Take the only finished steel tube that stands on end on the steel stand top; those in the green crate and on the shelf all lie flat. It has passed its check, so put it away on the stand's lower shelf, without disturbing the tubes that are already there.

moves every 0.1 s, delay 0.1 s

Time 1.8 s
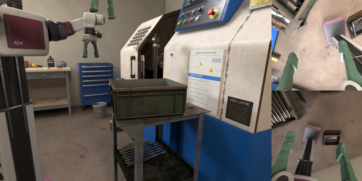C512 R474467410500600500462500407100e417431402 L435506505500600500462500407100e420444562

hold
L503500500500499499500
L515503500498496496500
L536507500496491491500
L558510505494485485500
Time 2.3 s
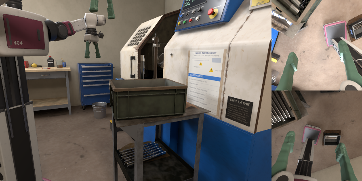C512 R474467410500600500462500407100e417432402 L440507505504600498466499406100e420445562

L575513515494480481500
L585515529495476478500
R500500500 L587518547498474476500
L579520562501474477500
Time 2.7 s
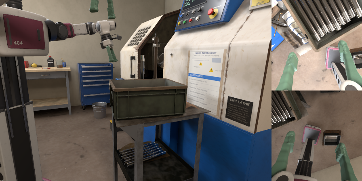C512 R474467410500600500462500408100e417432402 L474514514534594495497496400100e422455565

L563521572504475479500
L545521573506478482500
L528518565507483487500
L515513548507488492500
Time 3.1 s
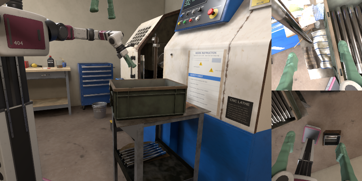C512 R474467411500600500462500407100e417432401 L500524544556581516531497405100e420466567

L507507526505493495500
L502502509
hold
hold
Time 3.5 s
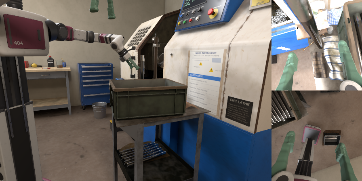C512 R474467411500600500462500407100e417432401 L503526554559577525538500408100e419470568

hold
L514514508500500500460
L527528514500500500460
L528531513499500500460
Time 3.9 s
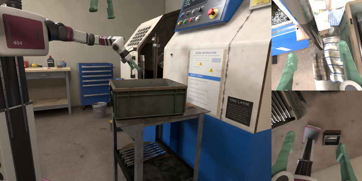C512 R473467410500600500462500407100e417432401 L506530556559577525539500408100e420475567

L524526511
L516517507
L508508503501500499460
L503502501501500499460
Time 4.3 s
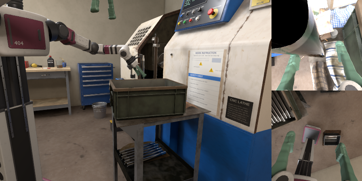C512 R474468411500600500462500407100e417432402 L516541560559577524539500408085e425490561

L501500500500500500460
L500500500500500500460
L500501500500500500460
L500500500500500500460
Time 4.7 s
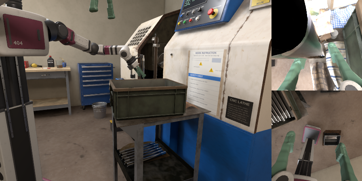C512 R474467410500600500462500407100e417432402 L516541560559577525539500408052e426492560

L500500500500500500460
L500499500500500500462
L499499500
hold
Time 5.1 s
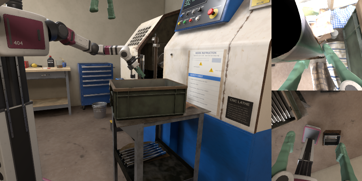C512 R474467410500600500462500407100e417432402 L516541560559577525539500408030e426492560

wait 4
L499498500
hold
hold
hold
R499498497500501499500 L498488497
R500496494 L495477493500499499500
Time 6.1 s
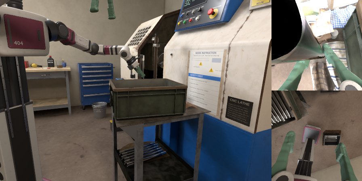C512 R474468410500600500462500407100e417432402 L516541560559577524539500408029e426491560

R499495490501502498500 L489464483500499499500
R498494487502503498500 L479456473500498500500
R498493485502503498500 L469459468501498502500
R498493485501502497500 L462468467502497503500
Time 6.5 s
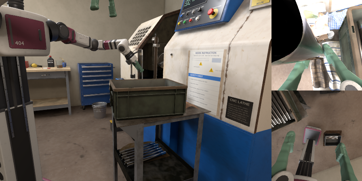C512 R475466408502600501459502409100e416430400 L512529555558577525541499409029e424481564

R499494487501502498500 L457478470503497503500
R500495489501503498500 L454487474503497503500
R501495491e499503493 L451494478503496504500
R500496493500501498500e501503494 L448498482503496504500
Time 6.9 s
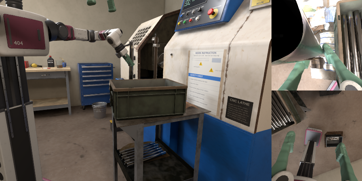C512 R475463402505600503456505411100e416429396 L494519542554578531544505410029e422467566

R499498495500501499500 L446503484502496503500
L446507485501496504500
L448513486497496505500
L452519485492496505500
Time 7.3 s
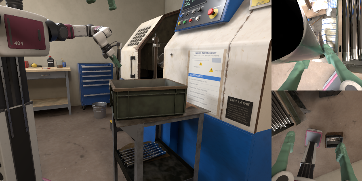C512 R475462400506600503454505411100e416430395 L471521535548580536549510413029e420458566

L461523483488496506500
L471525480484495506500
L479524479483495506500
L485522478483496506500
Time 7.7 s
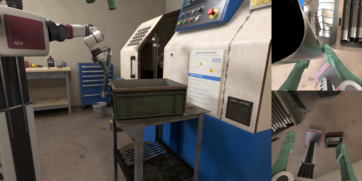C512 R475462400506600503455505411100e416430395 L454532528539589524554499416029e418458567

L488520478483496505500
L490518479483496504500
L491516480482495505500
L492514481482495505500
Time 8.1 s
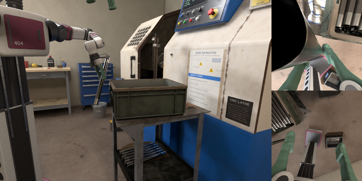C512 R475462400506600503455505411100e416430395 L449543519531595501560482422029e414466570

L493512482483495504500
L494510483483495503500
L495508485483495503500
L495506487483494503500
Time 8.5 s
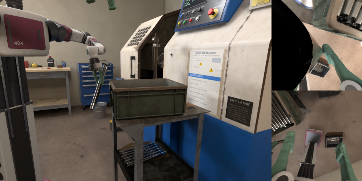C512 R475462400506600503455505411100e416430395 L445550511524594475569465436029e406474572

L496504490483493502500
L497503493484492501500
L499501497485491500500
L499499501485490500500
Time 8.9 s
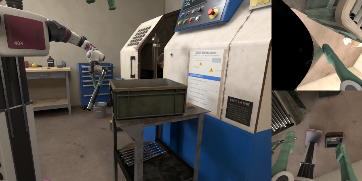C512 R475462400506600503454505411100e416430395 L444553507524587456575455452029e399478574

L500497505485488500500
L500495509486487500500
L499494514487487501500
L498493516487487501500
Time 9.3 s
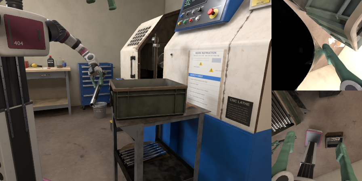C512 R475462400506600503455505411100e416430395 L445552509532575442582447478029e386482574

L497492517487488500500
L495490517487488500500
L495489513488490500500
L497490508490493499500
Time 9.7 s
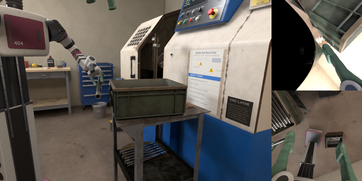C512 R475462400506600503455505411100e416430395 L444549518543563436585447505029e374481574

L498493503494497499500
hold
hold
hold
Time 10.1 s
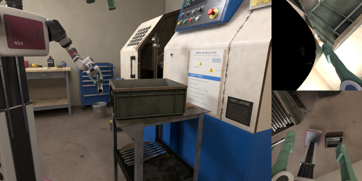C512 R475462400506600503455505411100e416430395 L443547521548558434584448515029e371480573

hold
hold
R498498499
hold
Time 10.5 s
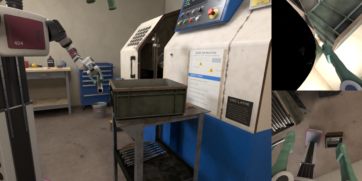C512 R475462400506600503455505411100e416430395 L443547520547558433584448515029e371480573

hold
hold
R499501499 L499500499
R499504499e500504499 L499503499e498506499
R498508499e500509500 L499507499e499509500
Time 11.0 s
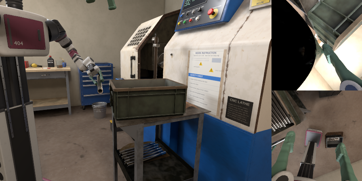C512 R475463400506600503454505411100e416430395 L443548520547558433584448514029e371480573

R498512499e500513500 L500512499e500513500
R499516499e500517500 L500516499e500517500
R499521499e501521499 L499519499e498523499
R499525499e502525499 L499523499e496528498
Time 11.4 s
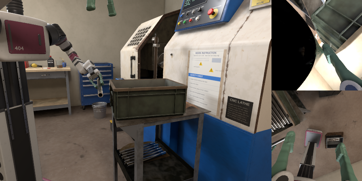C512 R475469400506600503454505411100e416436395 L443554520547557433584448515029e370486573

R498525499e502525499 L499523499e497527498
R498523499e501523499 L499521499e499523499
R498522499e501523500 L499521499e499522500
R498523499e501524499 L499522499e499524499
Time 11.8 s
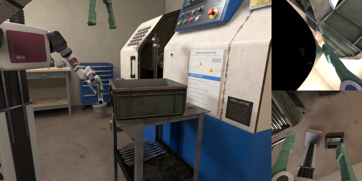C512 R475481400505600503454505411100e416449394 L443567520547557433584448515029e370501572

R498522500e500522500 L499520500e499522499
R498521500e500520501 L499519500e499520500
R498521499e500520500 L499520499e500521500
R498522499e500521500 L499520499e499522500
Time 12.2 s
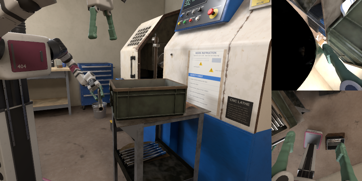C512 R475490400505600503455505411100e416457394 L443576520547557433584448515029e370508572

R498522499e500521500 L500520499499500499500e499521500
R498522499e500521500 L499520499e499521500
R498521499e500521500 L499520500e500520500
R498522499e501523499 L499521500e500522500
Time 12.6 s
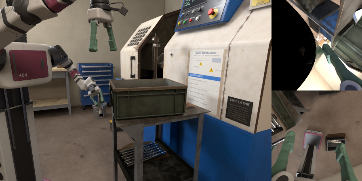C512 R475500400505600503454505411100e416467394 L443585520548557433584447515029e369518572

R498522499e500522500 L499521499e500521500
R498523499e500522500 L499520499e500521500
R498522499e500522500 L499520499e500521500
R498521500e500521500 L499520499e500520500
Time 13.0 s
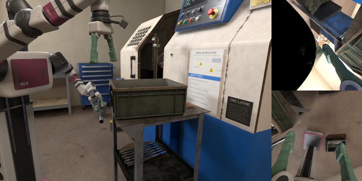C512 R475510400505600503454505411100e416477394 L443595520548557433584447515029e369528572

R498521500e500521500 L500520499e501520500
R498522499e500521500 L499520500e500520500
R498522499e500521500 L499520500e500520500
R498519499e499519501 L499518499e501517501
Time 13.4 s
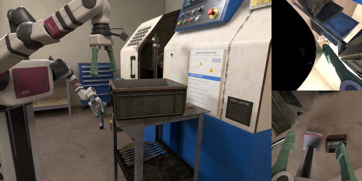C512 R475520400505600503454505411100e416487394 L443605520548557433584447515029e369538572

R498515499e498515501 L499514499e504510503
R498510499e498511501 L499509499e502510501
R499506500e500506500 L499505499e500509499
Le500504499
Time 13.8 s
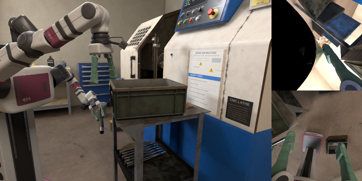C512 R475526400506600503454505411100e416494395 L443612520548557433584447515029e370545573

R499501499
hold
R499500499
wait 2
R499503499e500503500 L500502500e501501501
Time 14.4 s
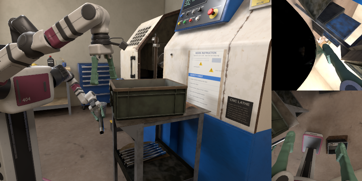C512 R475526400506600503454505411100e416494395 L443612520548557433584447515029e370545573

R499508499e500508500 L500506500e501506501
R499512499e500512500 L499511499e500511500
R499515500e500516500 L499515499e499516500
R499519500e500520500 L499519499e499520500
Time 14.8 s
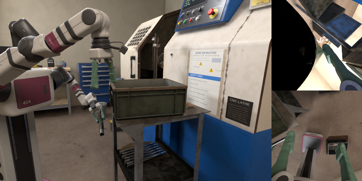C512 R475531400506600503455505411100e416497395 L443616520548557433584447515029e370548573

R499524500e501523500 L500522499e499525499
R499527499e502527499 L500526499e497530498
R499527499e503528498 L500526499e497530498
R499525499e502525499 L499523499e498525499
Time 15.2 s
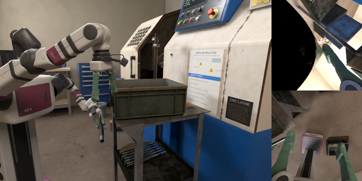C512 R475542400505600503454505411100e416508394 L443627520548557433584447515029e370559573

R498522499e500521500 L499520500e500520500
R498520499e500520500 L499519500e501518501
R498520500e500520500 L499519500e501519501
R498523500e501523499 L499522499e499523499
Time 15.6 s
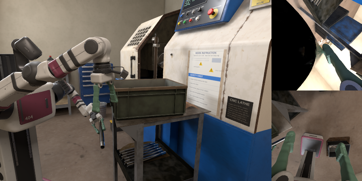C512 R475552400506600503455505411100e416519394 L443637520548557433584447515029e369570572

R498524499e501524499 L500522499e499524499
R498523499e500522500 L500521500e500521500
R498521499e500521500 L499520500e500520500
R498521500e500521500 L499520499e500520500
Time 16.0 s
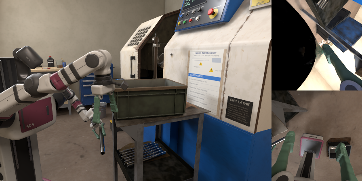C512 R475562400505600503454505411100e417529394 L443648520548557433584447515029e369581572

R498521500e500520501 L500519499e501520501
R499522499e500521500 L500520499e500521500
R499522499e500521500 L499520500e500520500
R498522499e500521500 L499520500e500520500
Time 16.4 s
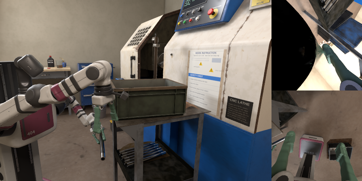C512 R475572400505600503455505411100e416539394 L443657520548557433584447515029e369590572

R498522500e500522500 L499521499e500522500
R498523500e501522500 L500521499e500522500
R499523499e500522500 L500521500e500521500
R499522499e500521500 L499520500e500520500
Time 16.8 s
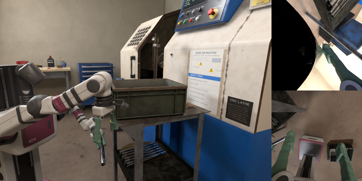C512 R475583400505600503455505411100e416551394 L443669520548557433584447515029e369603572

R498519499e499519501 L499518499e501516501
R498515500e497515502 L500514499e504509503
R499511500e498511501 L500509499e502510502
R499506499e500506500 L499505500e499508500
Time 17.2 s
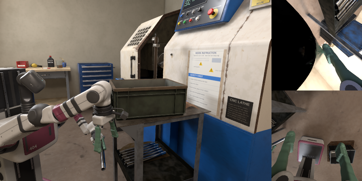C512 R475590400506600503455505411100e416558395 L443676520548557433584447515029e370609573

Le499504499
hold
hold
hold
L503498501498495502500
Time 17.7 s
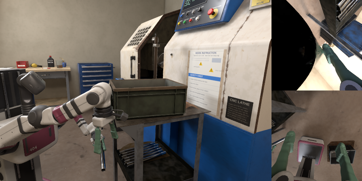C512 R475591400506600503454505411100e416559395 L443676520548557433584447515029e370609573

R499500500 L507497502495489504500
L511496501493484505500
L514495502491480506500
L516494501490479506500
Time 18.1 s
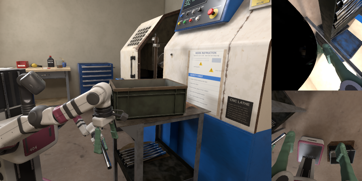C512 R475591400506600503454505411100e416559395 L447675521557556440582455535029e369611572

L516494501490479506500
L516494500490478506500
L515492500490478505500
L516491500489479504500
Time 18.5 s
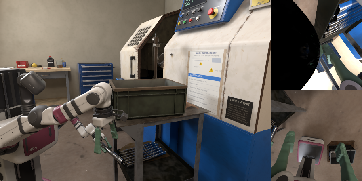C512 R475591400506600503455505411100e416559395 L455673522570555454568471567029e366617570

L517491499488479504500
L518490498489479504500
L519489499489479503500
L523489499489478502500
